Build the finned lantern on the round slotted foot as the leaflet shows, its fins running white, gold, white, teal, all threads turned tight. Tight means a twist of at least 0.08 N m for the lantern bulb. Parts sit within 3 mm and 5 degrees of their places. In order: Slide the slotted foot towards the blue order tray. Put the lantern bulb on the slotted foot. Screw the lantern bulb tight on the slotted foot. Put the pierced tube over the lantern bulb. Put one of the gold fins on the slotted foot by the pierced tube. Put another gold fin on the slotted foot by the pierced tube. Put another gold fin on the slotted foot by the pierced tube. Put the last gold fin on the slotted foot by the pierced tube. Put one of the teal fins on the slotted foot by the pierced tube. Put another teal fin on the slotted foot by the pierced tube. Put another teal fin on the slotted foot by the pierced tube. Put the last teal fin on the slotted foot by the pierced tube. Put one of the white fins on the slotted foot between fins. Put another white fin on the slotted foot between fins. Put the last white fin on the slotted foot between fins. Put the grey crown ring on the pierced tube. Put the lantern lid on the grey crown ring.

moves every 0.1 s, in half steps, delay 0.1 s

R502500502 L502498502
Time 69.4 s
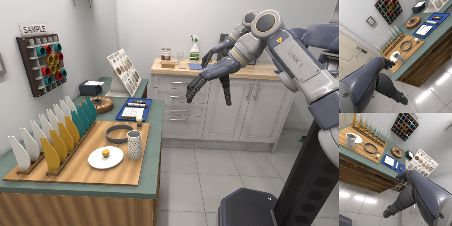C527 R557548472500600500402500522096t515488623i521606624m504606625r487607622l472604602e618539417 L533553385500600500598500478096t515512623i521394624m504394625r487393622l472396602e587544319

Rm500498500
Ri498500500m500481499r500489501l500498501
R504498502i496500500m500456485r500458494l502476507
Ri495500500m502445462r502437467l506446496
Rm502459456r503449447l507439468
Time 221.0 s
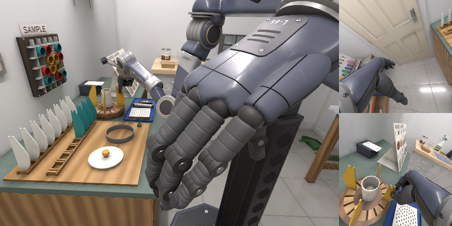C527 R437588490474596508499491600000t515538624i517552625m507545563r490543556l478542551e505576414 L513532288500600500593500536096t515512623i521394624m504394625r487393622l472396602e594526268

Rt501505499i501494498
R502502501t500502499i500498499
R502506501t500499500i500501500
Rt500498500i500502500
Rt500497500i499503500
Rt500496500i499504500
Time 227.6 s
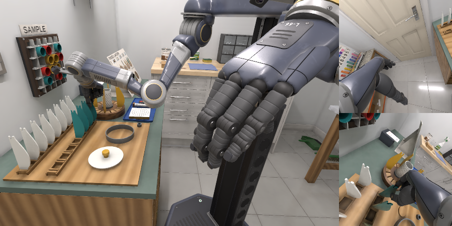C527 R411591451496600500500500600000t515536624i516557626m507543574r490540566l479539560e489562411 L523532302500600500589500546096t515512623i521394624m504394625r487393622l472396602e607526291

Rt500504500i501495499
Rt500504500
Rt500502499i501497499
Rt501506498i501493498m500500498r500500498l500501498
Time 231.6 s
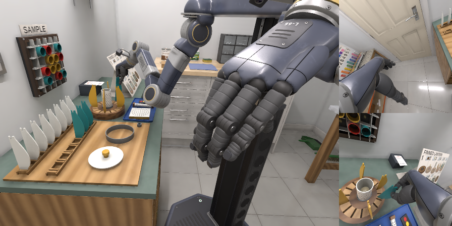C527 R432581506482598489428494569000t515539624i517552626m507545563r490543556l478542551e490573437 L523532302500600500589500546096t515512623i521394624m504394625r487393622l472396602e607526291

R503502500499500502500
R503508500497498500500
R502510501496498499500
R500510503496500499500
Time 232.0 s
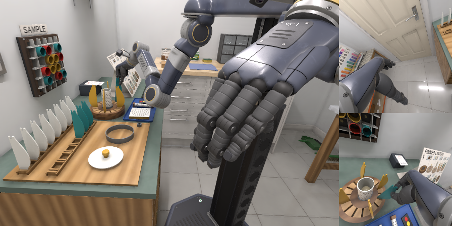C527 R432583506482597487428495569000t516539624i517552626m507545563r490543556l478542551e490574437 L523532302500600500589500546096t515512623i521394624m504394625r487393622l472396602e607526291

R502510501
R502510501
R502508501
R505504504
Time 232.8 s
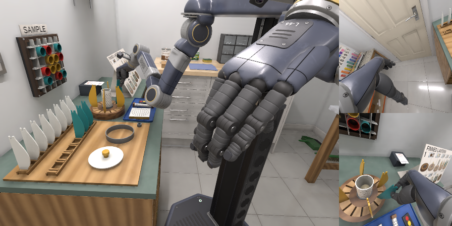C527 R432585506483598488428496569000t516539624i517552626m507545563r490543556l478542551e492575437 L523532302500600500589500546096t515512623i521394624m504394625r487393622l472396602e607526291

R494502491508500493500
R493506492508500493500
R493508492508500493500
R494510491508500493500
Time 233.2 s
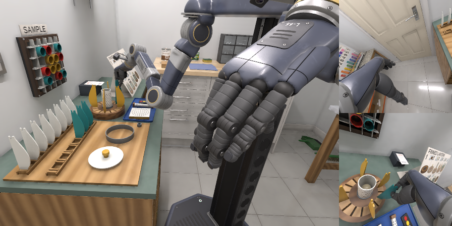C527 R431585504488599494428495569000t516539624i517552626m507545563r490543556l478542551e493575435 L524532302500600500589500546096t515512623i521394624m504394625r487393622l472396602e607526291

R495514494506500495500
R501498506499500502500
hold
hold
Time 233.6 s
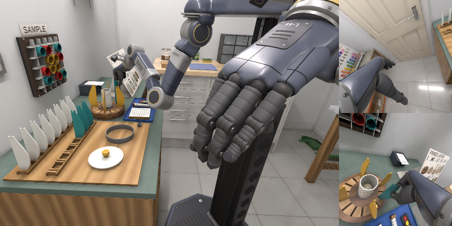C527 R430585504488599495428495569000t516539624i517552626m507545563r490543556l478542551e493575435 L523532302500600500589500546096t515512623i521394624m504394625r487393622l472396602e607526291

hold
hold
hold
R504484505494500505500
R507474510488500509500
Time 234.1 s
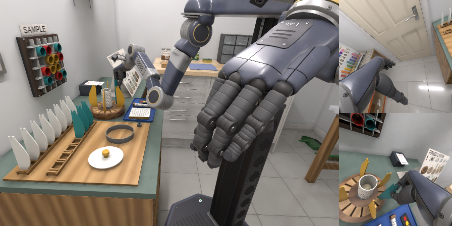C527 R430585504488599494427495569000t516539624i517552626m507545563r490543556l478542551e492574436 L523532302500600500589500546096t515512623i521394624m504394625r487393622l472396602e607526291

R509480512487500508500
R507492510490500507500
R505498506494500505500
hold
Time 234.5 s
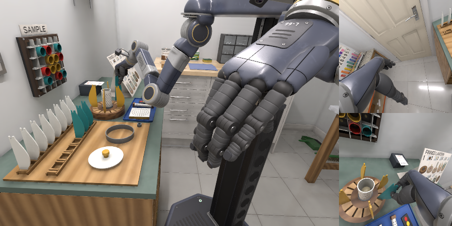C527 R431581506482597486428496569000t516539624i517552626m507545563r490543556l478542551e488573437 L523532302500600500589500546096t515512623i521394624m504394625r487393622l472396602e607526291

hold
R502500501
R502506501
R502510501500498503500
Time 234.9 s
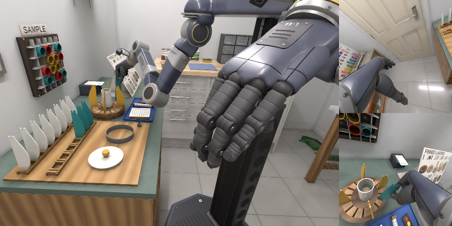C527 R431581506481597486428496569000t516539624i517552626m507545563r490543556l478542551e489573437 L523532302500600500589500546096t515512623i521394624m504394625r487393622l472396602e607526291

R504510501502498504500
R504510501504500505500
R502510501
R502510501
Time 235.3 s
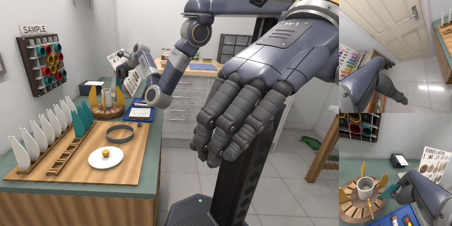C527 R432584506479597488427493568000t516539624i517552626m507545563r490543556l478542551e493575437 L523532302500600500589500546096t515512623i521394624m504394625r487393622l472396602e607526291

R502510501
R502508501
R505506504
R505502506
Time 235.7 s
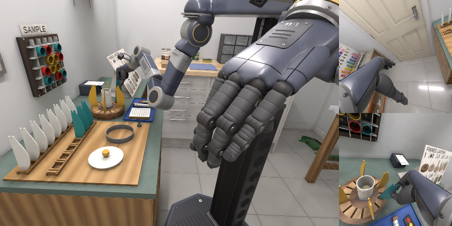C527 R432586506479597488428493569000t516539624i517552626m507545563r490543556l478542551e494576437 L523532302500600500589500546096t515512623i521394624m504394625r487393622l472396602e607526291

R504500505503500500500
R500500497505500496500
R496502492508500493500
R492502491509500494500
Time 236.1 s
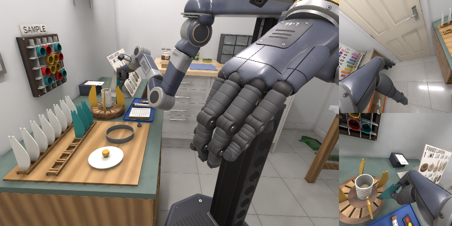C527 R432586506481598490427492568000t516539624i517552626m507545563r490543556l478542551e495576436 L523532302500600500589500546096t515512623i521394624m504394625r487393622l472396602e607526291

R493504492508500493500
R494504491508500493500
R495504494508500493500
R496506495506500495500
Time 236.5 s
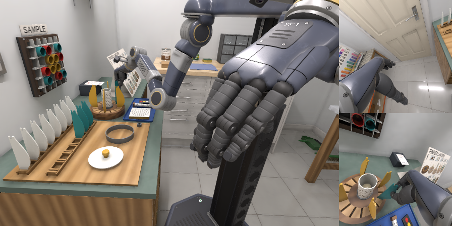C527 R430587504485599496427492568000t516539624i517552626m507545563r490543556l478542551e497577435 L523532302500600500589500546096t515512623i521394624m504394625r487393622l472396602e607526291

R498508496504500498500
R500510497
R498508499501500498500
R500504500
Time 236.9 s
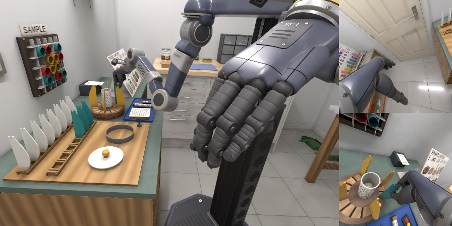C527 R430589503488599499427491568000t516539624i517552626m507545563r490543556l478542551e499577435 L523532302500600500589500546096t515512623i521394624m504394625r487393622l472396602e607526291

hold
R502502501
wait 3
Rt500504499i501496499
Rt500499500i500499500
R502500501t500498500i500501500
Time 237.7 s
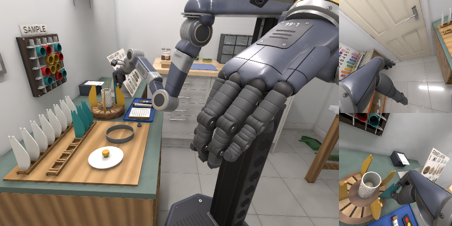C527 R430590503488599500427492568000t516539624i517553626m507545563r490543556l478542551e499577435 L523532302500600500589500546096t515512623i521394624m504394625r487393622l472396602e607526291

Rt500497500i499502500
Rt500497500i499504500
Rt500494500i499508499m500500502r500499502l500499502
Rt500496500m500498506r500498506l500499504
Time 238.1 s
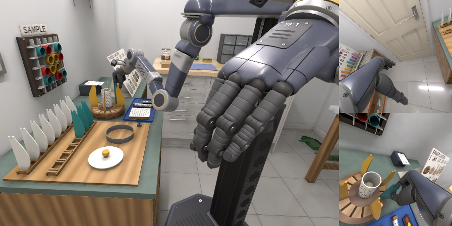C527 R429590503488599499427492568001t516534624i516557626m507545563r490542556l478541551e499577435 L523532302500600500589500546096t515512623i521394624m504394625r487393622l472396602e607526291

Rm500499504r500498506l500499503
Rm500499507r501498504l501499505
Rr500500504
Rm499500505l501499504
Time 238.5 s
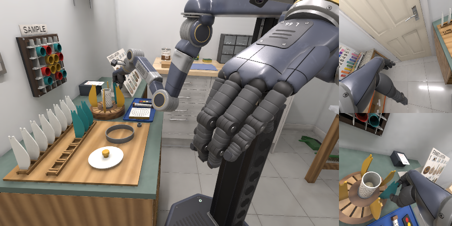C527 R430590503488599499427492568005t516532624i515562625m507544571r490540563l479540557e499577435 L523532302500600500589500546096t515512623i521394624m504394625r487393622l472396602e607526291

Rt499499501r500501503l500500502
R502498501m500500502r500500502
Rm500500501l500500501
R507486510
R521468526
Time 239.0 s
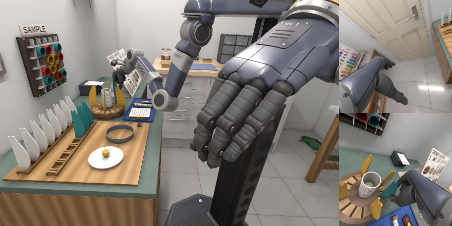C527 R430589503488599500427492568007t515531625i516562625m506544574r490540566l478539559e498577435 L523532302500600500589500546096t515512623i521394624m504394625r487393622l472396602e607526291

R524446528500504500500
R517424518498514499500
R504426485498524499500e448466479
R491452441497530498500
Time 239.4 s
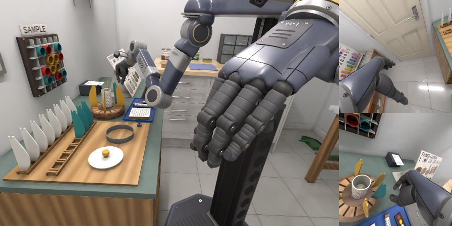C527 R433576507488599500432492573007t515531625i516562625m506544574r490540566l478539560e487572434 L523532302500600500589500546096t515512623i521394624m504394625r487393622l472396602e607526291

R481476411498532496500
R480488403498530496500
R479496402497528498500
R479502402497528498500
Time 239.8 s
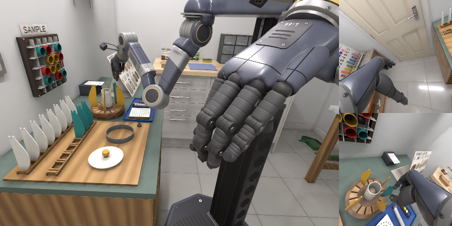C527 R429571488490600501451495587007t515531625i516562625m506544574r490540566l478539560e492570423 L523532301500600500589500546096t515512623i521394624m504394625r487393622l472396602e607526291

R477510403497528498500
R479516404497530498500
R478522406497530498500
R478528406496528499500
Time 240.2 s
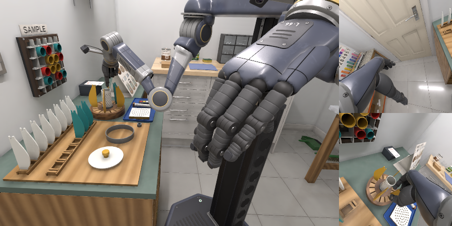C527 R424573466492600501472497596007t515531625i516562625m506544574r490540566l478539560e496568415 L523532302500600500589500546096t515512623i521394624m504394625r487393622l472396602e607526291

R480536410496528499500
R479542414496528499500
R473546425496524499500
R467548440497520500500
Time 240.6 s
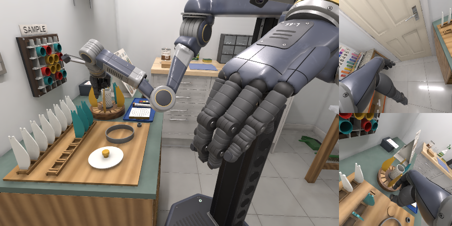C527 R419582446493600500492499600007t515531625i516562625m506544574r490540566l478539560e495564409 L523532302500600500589500546096t515512623i521394624m504394625r487393622l472396602e607526291

R467542463498514499500
R471532486
R480520500497500500500
R490508503
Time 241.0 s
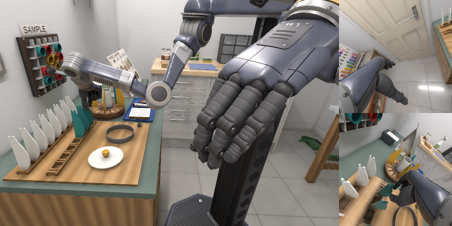C527 R413590438494600501501499600007t515531625i516562625m506544574r490540566l478539560e492561408 L523532301500600500589500546096t515512623i521394624m504394625r487393622l472396602e607526291

R499502504
hold
hold
hold
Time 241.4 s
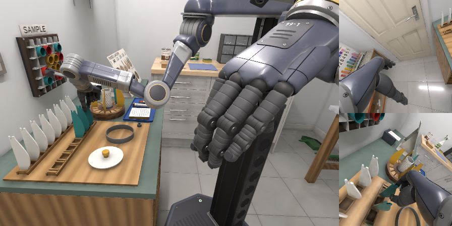C527 R412591439493600500500500600007t515531625i516562625m506544574r490540566l478539560e491561408 L524532302500600500589500546096t515512623i521394624m504394625r487393622l472396602e607526291

Rt500506500i500497501
hold
Rt500507499i500496500
Rt500506500i501493500
Rt500505500
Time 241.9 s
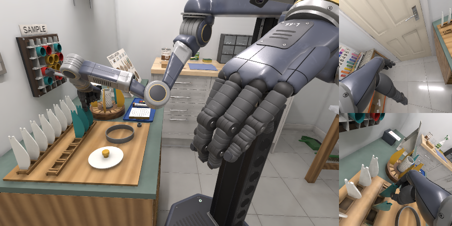C527 R411591439493600500500500600000t515537625i516559626m506544574r490540566l478539560e491561408 L523532302500600500589500546096t515512623i521394624m504394625r487393622l472396602e607526291

Rt500504500i501494500
Rt501503498i501495498
Rt501508497i501491497m500500498r500500498l501500498
Rt501510496i501490496m500500497r500500497
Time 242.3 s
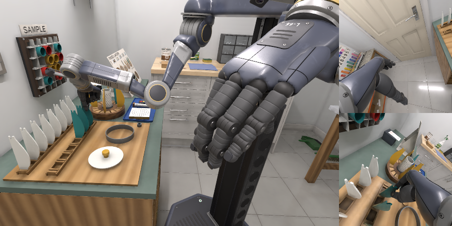C527 R412591439493600500500500600000t515540625i516554626m506544574r490540566l478539560e491561408 L523532302500600500589500546096t515512623i521394624m504394625r487393622l472396602e607526291

Rm500500497l501500497
Rm500500497r500500497
Rt501509497m500500497r500500497l501500497
R503486502500498500500m500500497
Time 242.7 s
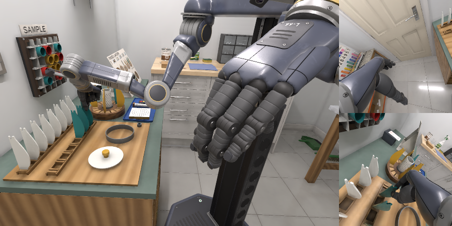C527 R411591439493600500500500600000t515540624i516554626m506544570r490540562l479539556e491561408 L523532302500600500589500546096t515512623i521394624m504394625r487393622l472396602e607526291

R510460503500494500500m500500497r500500497l500500498
R523452502500484500500m500500497l500500498e516502489
R539464501501472498500
R550474503501464498500m500500497r500501498l500501498
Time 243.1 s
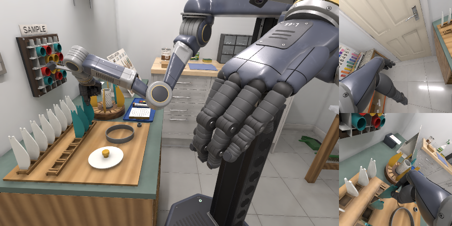C527 R415584439493600499491500600000t515540624i516554626m506544566r490540559l479539554e493561407 L523532302500600500589500546096t515512623i521394624m504394625r487393622l472396602e607526291

R550476503501462498500
R536480509501462498500
R514482518502464497500m500501498r500501499l500501499
R490484527504464498500
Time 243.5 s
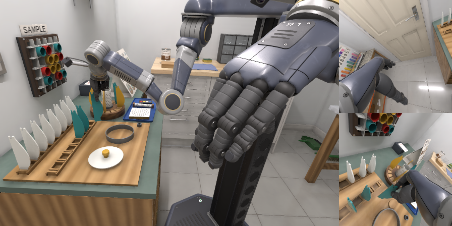C527 R424579440495600499463499593000t515540624i516554626m506544564r490541558l479540552e503569410 L524532302500600500589500546096t515512623i521394624m504394625r487393622l472396602e607526291

R471486536503462500500
R461486539501462498500r499501499l500501499
R461486539501464498500
R461486539502464501500
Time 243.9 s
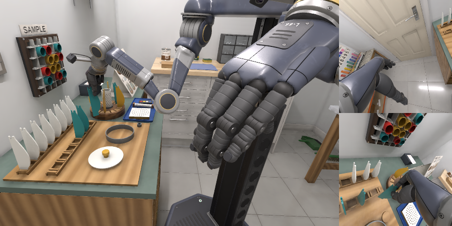C527 R417576447497600500438498578000t515540624i516554626m506545563r490542556l478542551e500569413 L523532302500600500589500546096t515512623i521394624m504394625r487393622l472396602e607526291

R461486539502462501500
R461486539502462501500
R461486539502462501500
R461486539503464502500
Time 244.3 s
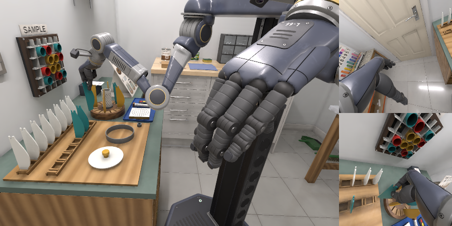C527 R407572456497600500416497554000t515540624i516554626m506545563r490542556l478542551e489566418 L523532302500600500589500546096t515512623i521394624m504394625r487393622l472396602e607526291

R461486539503464502500
R463486540502462501500
R463486540502462501500
R464486538503462502500e454472528
